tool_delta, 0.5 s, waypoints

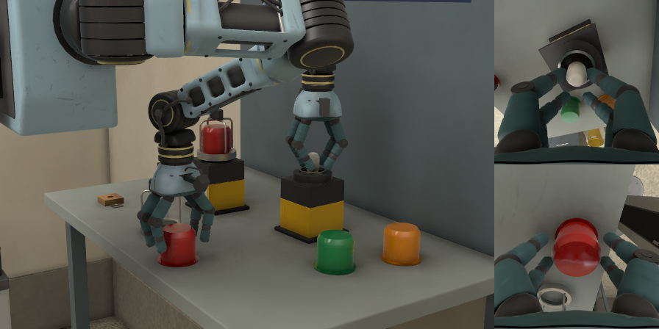R -120 411 1189, 0 100 0, -80 0 -60, 68, tips 19 -43 131, 19 42 131, -19 42 131, -19 -42 131. L 129 307 1322, 0 100 0, 97 0 23, 22, tips 19 19 132, 19 -19 132, -19 -16 131, -19 17 131. Base. Camera 453, 0 23 97, 100 0 0

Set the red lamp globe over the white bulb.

R500500500500500500501t500499500i500501500m500501500r500500500 L501494501500500535482t500477489i500531484m500528486r500472486 B500500500
